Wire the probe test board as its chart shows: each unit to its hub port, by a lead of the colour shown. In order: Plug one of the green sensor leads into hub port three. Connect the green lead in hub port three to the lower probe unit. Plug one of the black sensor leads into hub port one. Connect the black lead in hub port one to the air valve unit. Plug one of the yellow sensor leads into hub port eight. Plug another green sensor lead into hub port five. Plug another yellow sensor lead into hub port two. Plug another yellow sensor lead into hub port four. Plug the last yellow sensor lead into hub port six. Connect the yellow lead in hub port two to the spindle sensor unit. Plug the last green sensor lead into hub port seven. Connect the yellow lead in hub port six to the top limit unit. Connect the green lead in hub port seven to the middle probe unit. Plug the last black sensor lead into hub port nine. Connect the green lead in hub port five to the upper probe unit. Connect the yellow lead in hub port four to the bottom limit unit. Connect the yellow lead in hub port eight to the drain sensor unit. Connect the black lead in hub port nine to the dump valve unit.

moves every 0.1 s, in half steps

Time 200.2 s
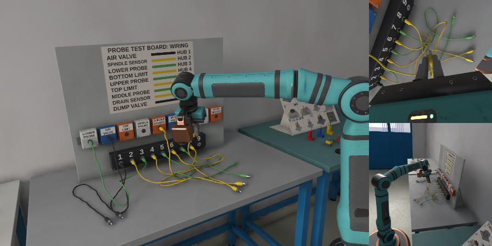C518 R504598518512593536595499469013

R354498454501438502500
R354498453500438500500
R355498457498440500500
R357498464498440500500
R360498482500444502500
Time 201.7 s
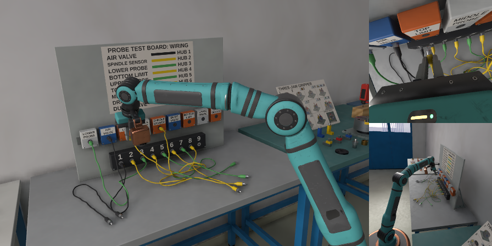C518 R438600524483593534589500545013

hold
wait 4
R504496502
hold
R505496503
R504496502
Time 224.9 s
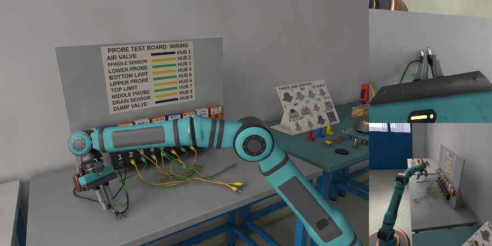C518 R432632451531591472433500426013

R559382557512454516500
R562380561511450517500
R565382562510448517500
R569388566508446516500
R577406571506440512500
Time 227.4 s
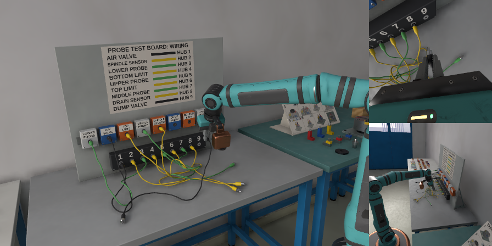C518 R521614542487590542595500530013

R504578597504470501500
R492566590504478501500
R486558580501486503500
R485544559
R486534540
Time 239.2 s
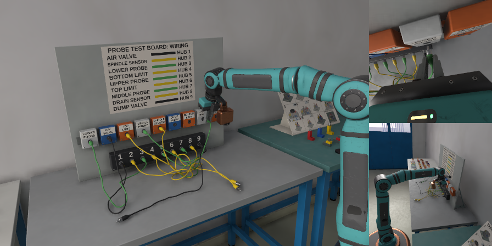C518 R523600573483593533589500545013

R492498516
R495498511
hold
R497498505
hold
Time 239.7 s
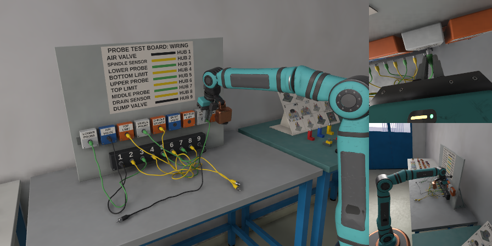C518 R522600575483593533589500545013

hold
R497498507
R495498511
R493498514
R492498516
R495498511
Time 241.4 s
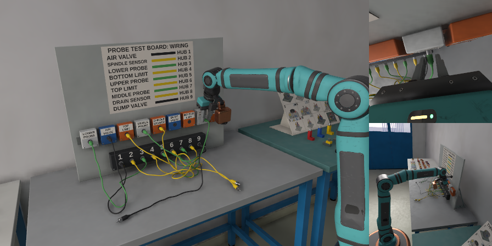C518 R521600576483593534589500545033

R500498500
hold
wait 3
R502496496
R504494495
R508488488
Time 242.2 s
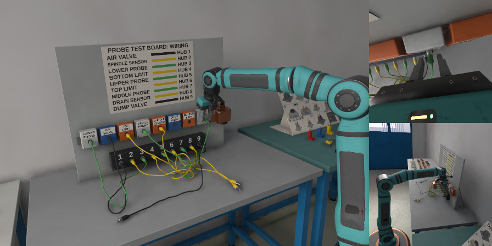C518 R521600576483593533589500545033

R512482479
R519474460499502502500
R527468444499508502500
R537468422500524500500
R542474403500542500500
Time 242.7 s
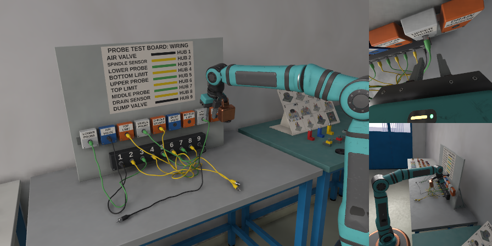C518 R526595565485593534592500538033

R547486387500564500500
R546494383500580500500
R541500388500592500500
R533504401500598500500
R524504413498602500500
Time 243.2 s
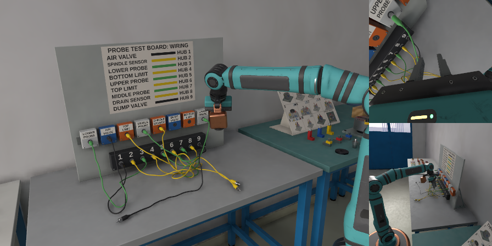C518 R534594543507593537598501478033

R517506424498604498500
R515506430497604499500
R512506431499602498500
R511504430500602500500
R509504429499602499500
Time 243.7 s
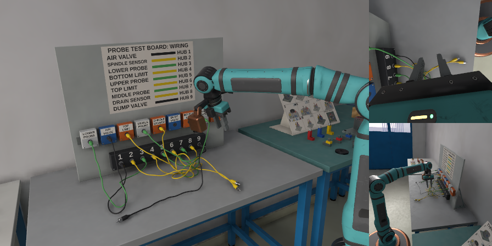C518 R537596528530593522556501417033

R508506430498602499500
R504508429498602499500
R504514429498602499500
R504526429498600500500
R503552432498598500500
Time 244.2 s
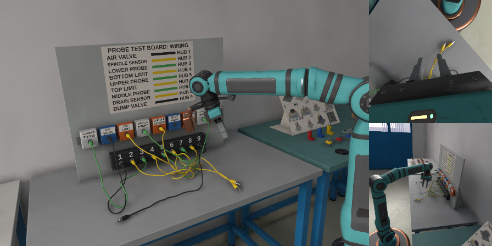C518 R538600513537593495486500401033

R502578434500596500500
R499600436500590500500
R499610442500584500500
R498600451498572501500
R500582463500556503500
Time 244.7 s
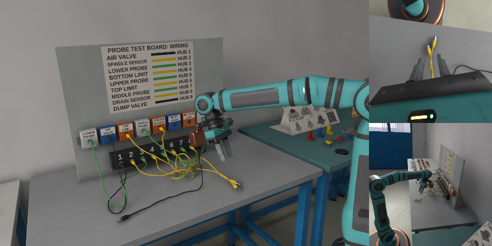C518 R537618502529593476434501425033

R500554476500536503500
R499530486500520503500
R501512493
hold
hold
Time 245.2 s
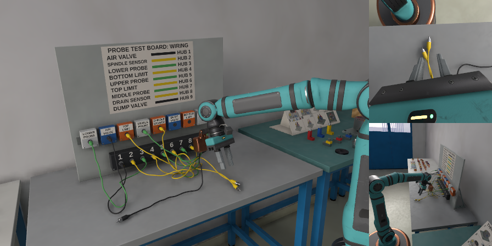C518 R537626498523593471423500437033

R503498500500500500500
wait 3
R505504494500506500500
R511514486500512500496
R521532473500522500500
R530546462500530500497
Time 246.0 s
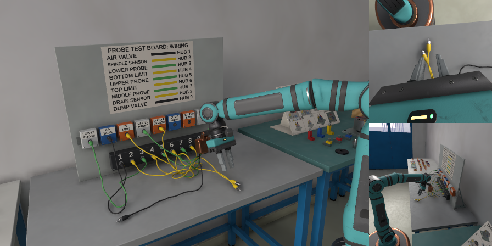C518 R538628497522593469419500442029

R534558458500534500500
R532560459500532500500
R525556470500524500500
R516548481500516500500
R506538496
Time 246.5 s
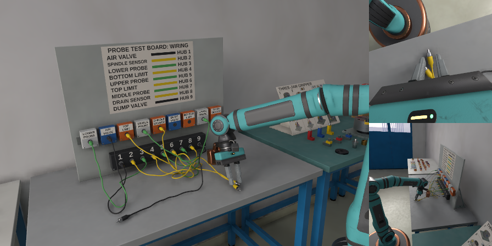C518 R544641489516593465409500459026

R500526504
R498514510
R498506510
hold
hold
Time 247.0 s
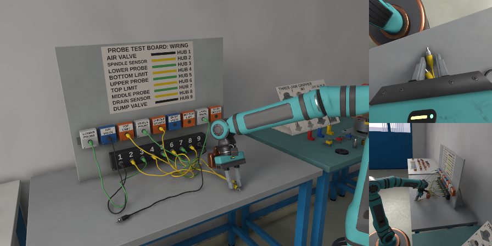C518 R544644491515593465408500460026

hold
R500498500500500500474
hold
hold
hold
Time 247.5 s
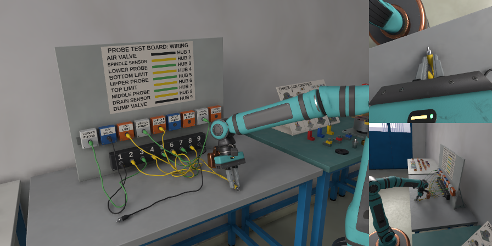C518 R543644491515593465408500460013

hold
R503498499
hold
hold
R503496499
R501492498
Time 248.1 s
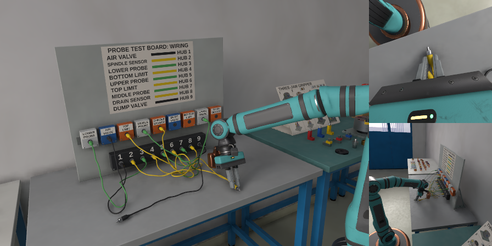C518 R544644491515593465408500460013

R500478500500498500500
R499462504500494500500
R498438510500482500500
R496414520500466500500
R491394531500448500500
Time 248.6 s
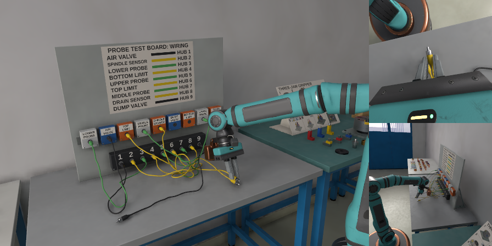C518 R543633493519593468414500449013

R486380540500434500500
R482374548500424500500
R481372551500418500500
R481378554500416500500
R480392555500416497500
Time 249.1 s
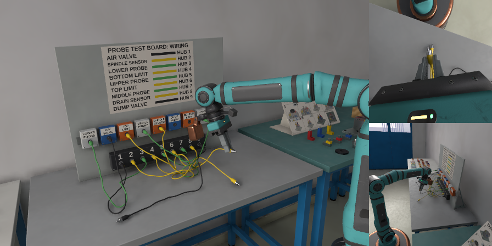C518 R539608504532593483454499411013

R480418555501414497500
R477444555501414497500
R476468556500414500500
R476482555500416500500
R475492556500416500500
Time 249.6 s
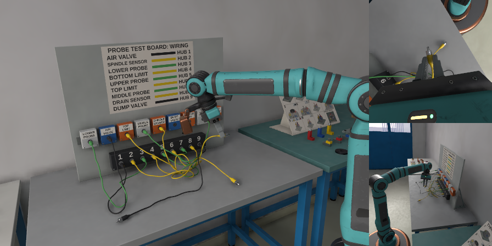C518 R534599516537593505515499401013

R475494555502416500500
R474494554502414500500
R472494554502414501500
R470494555502414501500
R470496555500416500500
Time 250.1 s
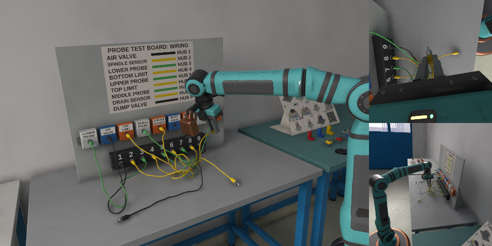C518 R528598526528593524565500424013

R470496553500416500500
R469496552501416501500
R467496552501416502500
R466494554501416502500
R462494561500416500500
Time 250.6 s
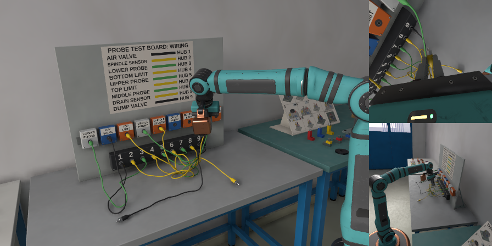C518 R520598539507593536598500482013

R460494565502416499500
R457496569502418502500
R457498569502424502500
R461502568502436502500
R464506564502452500500
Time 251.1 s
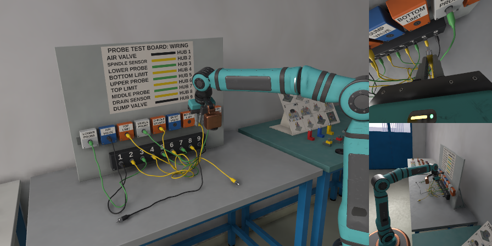C518 R512597552488593535594500533013

R470510553500470500500
R478512539500484500500
R488508523
R495504511
R500500504
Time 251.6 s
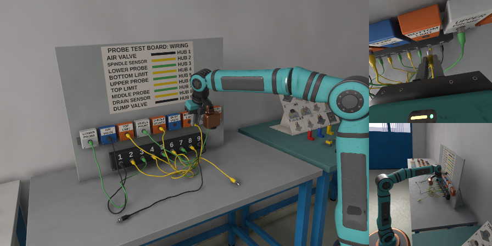C518 R507600560483593533589500546013

hold
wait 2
R498496504
R497496512
R492498521
R491498524
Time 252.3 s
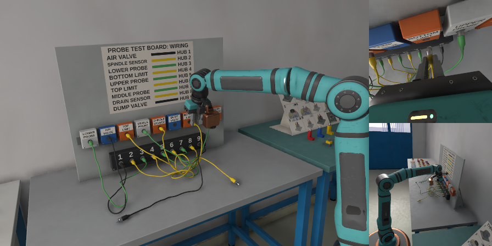C518 R507600561483593533589500546013

R489498523
R490496522
R492496516
R495498511
hold
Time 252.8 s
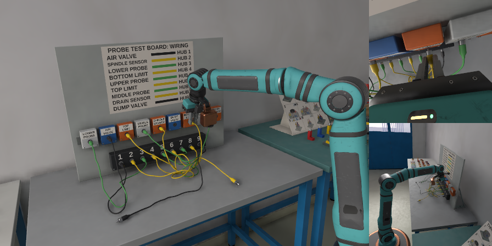C518 R504600566483593532589500546013

R499498506
hold
hold
R498498508
R495498511
R493498514
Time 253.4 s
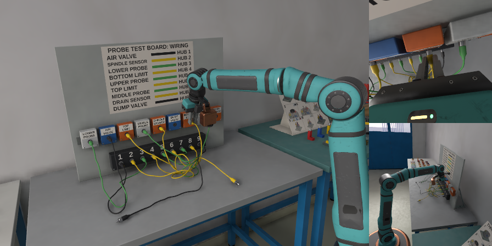C518 R504600566484593532589500546013

R492498516
R495498515
hold
hold
R498496504
R501496498
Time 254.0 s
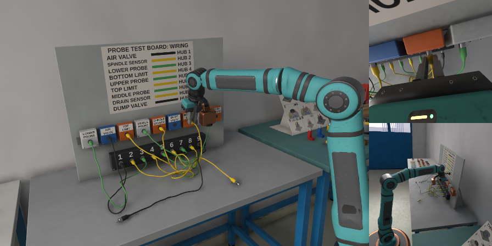C518 R504600567484593532589500545013

R502496496
hold
hold
R503496499502500501520
R502496501
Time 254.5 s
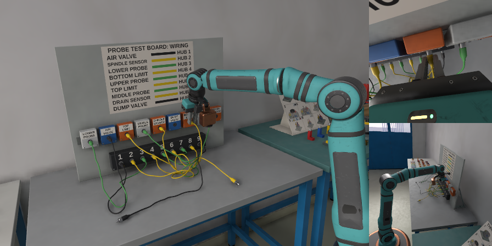C518 R504600567483593533589500546026

hold
hold
hold
hold
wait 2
R503496495
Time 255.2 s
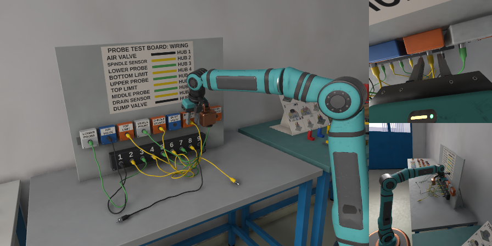C518 R504600567483593533589500546033

R506490487
R512484479500502500500
R519474465500504500500
R528468451500508500500
R538466434500522500500
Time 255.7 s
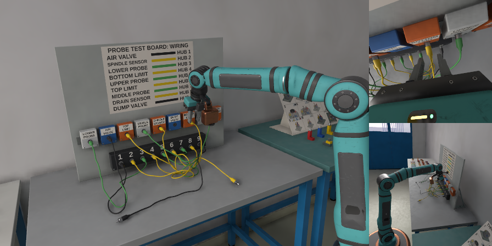C518 R507596561484593534590500543033

R546474422500540500500
R553486416500562500500
R555494413500578500500
R556500413500590500500
R557504416500596500500
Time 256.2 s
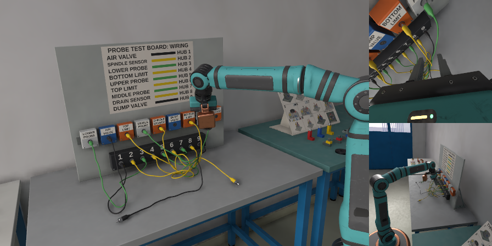C518 R518594543502593538600500494033

R553506423500598500500
R548506430498598500500
R542506439498598501500
R539506442497600499500
R537506444499600498500
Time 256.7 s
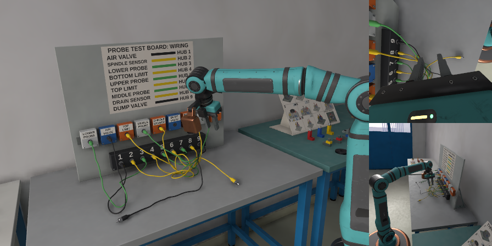C518 R527596530526593527571501430033

R534506445499600499500
R535506446500600500500
R533508445500600500500
R531516446500598500500
R529528445498598500500
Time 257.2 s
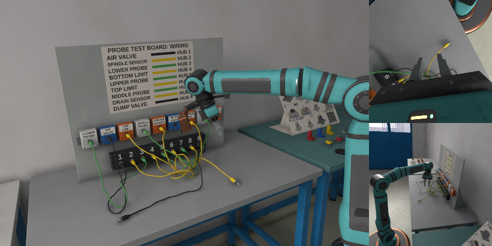C518 R533598518537593503506501400033

R526554446498596500500
R524578449498596500500
R521600456500592500500
R516608465500586500500
R507600479500574500500
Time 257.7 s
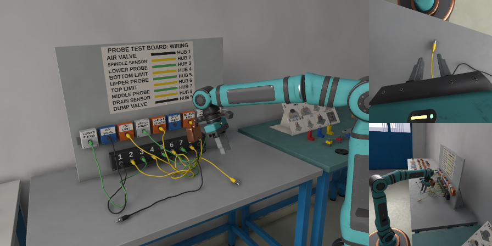C518 R538617509531593479443500418033

R501580490500558500500
R499552498500538503500
R499528501500520503500
hold
R502502501500502500500
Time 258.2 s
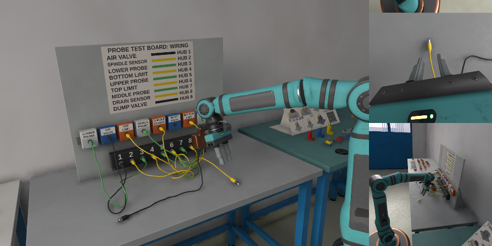C518 R537626509525593472426500433033

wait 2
R501498498
hold
R504502495500504500500
R509512492500510500500
R516526485500522500497
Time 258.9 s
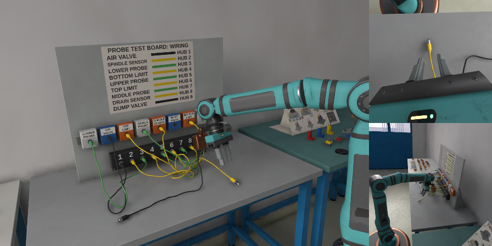C518 R538627508525593472424500435033

R525544476500534500500
R529556472502542501500
R529564472502542501500
R523560477502536501500
R515554483500524500500
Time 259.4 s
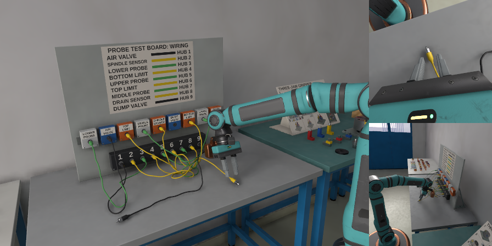C518 R543639503516593466409500459030

R509542491
R504530495
R503516499
R503506499
R503500499500500500470
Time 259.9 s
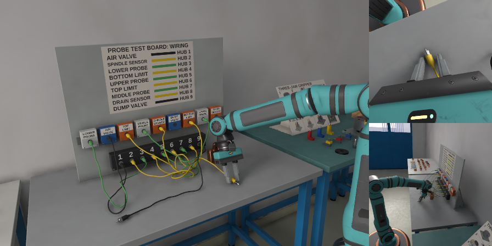C518 R544645502515593465408500462030

hold
hold
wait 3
R501496498
R501492498
R502480501
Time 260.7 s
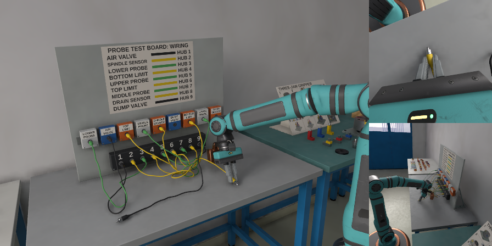C518 R543644502515593465408500462013

R503462503499494502500
R507436509498482499500
R509414516498468499500
R512394527497448497500
R516380536495434496500
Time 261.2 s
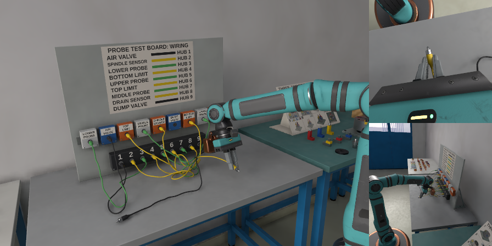C518 R545629505522592468418500443013

R519372543494422494500
R521370550495418494500
R520378552495414493500
R518390555496414493500
R517418556498414489500
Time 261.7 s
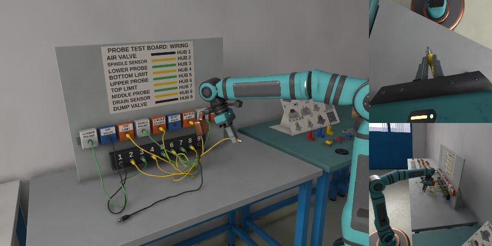C518 R548606515538591482459500409013

R515442557499414489500
R514468559501414489500
R512482559500414492500
R511492559501414492500
R509496560502412492500
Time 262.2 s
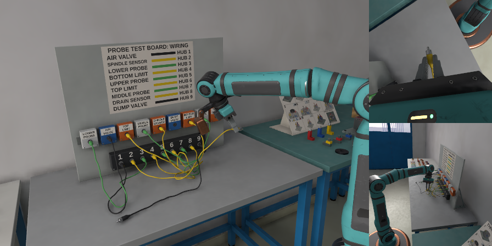C518 R551598527547588509520500402013

R508498560503412492500
R505496560506414494500
R505496557507414494500
R504496559508414495500
R502496558505414497500
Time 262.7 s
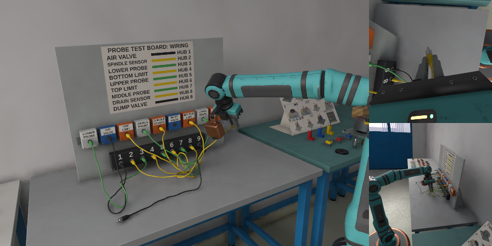C518 R552598541534584542578500438013

R501496555506414497500
R498496554507414500500
R499496554509412499500
R494496559509414501500
R489496567509414502500
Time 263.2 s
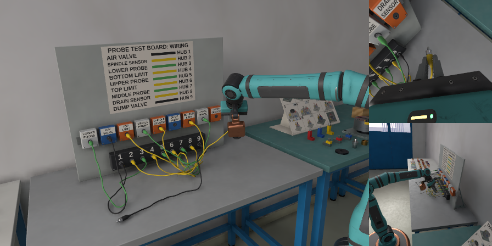C518 R551598554503582557600499496013

R479500582508420503500
R472502594508426504500
R466506597508440503500
R466510591505454503500
R472514571503472503500
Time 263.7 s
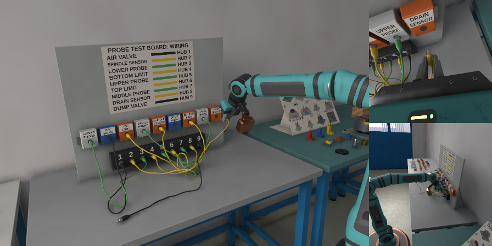C518 R545599571476579556592499540013

R478514552
R487508529
R493502515
hold
R500500500
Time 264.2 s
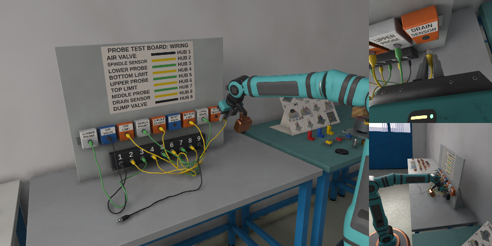C518 R542601578472579555589500545013

hold
hold
hold
R498498505500498500500
R495498511
R491498520
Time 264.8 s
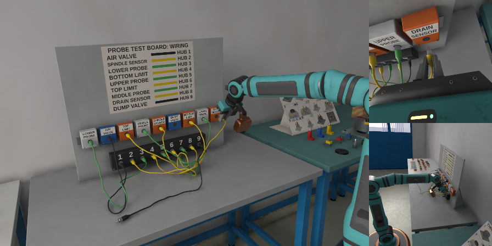C518 R541602579472579555589500545013

R489496524
R489496524
R490496522
R492496516
R495498511
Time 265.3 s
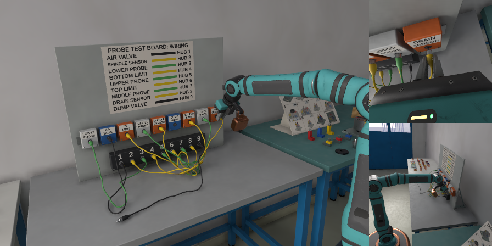C518 R539602584472579554589500546013

R497496507
hold
hold
hold
R497496505
R496496509
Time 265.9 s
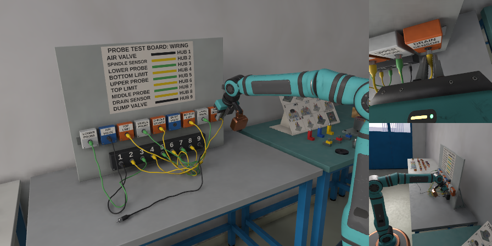C518 R539602584472579554589500545013

R494496513
R493496515
R494496513504500502500
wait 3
R499496502
R502498496
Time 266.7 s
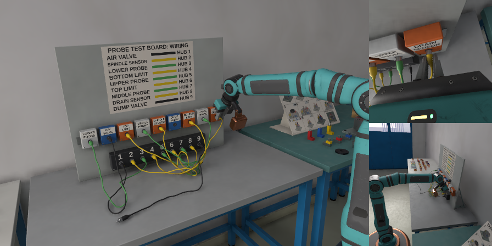C518 R538602585473580554589500545013

hold
hold
R503496497
hold
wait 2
R502498496500500500520
